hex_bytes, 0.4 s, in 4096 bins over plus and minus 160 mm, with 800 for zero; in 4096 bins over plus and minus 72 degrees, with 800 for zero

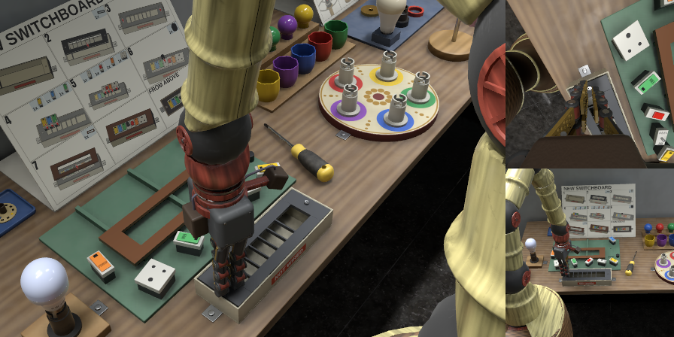R -48 694 512, 0 100 0, -50 0 87, 7. Camera 1533, -1 68 73, 100 1 0

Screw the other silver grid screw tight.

8097EB7FC7F57FA9D5FF3
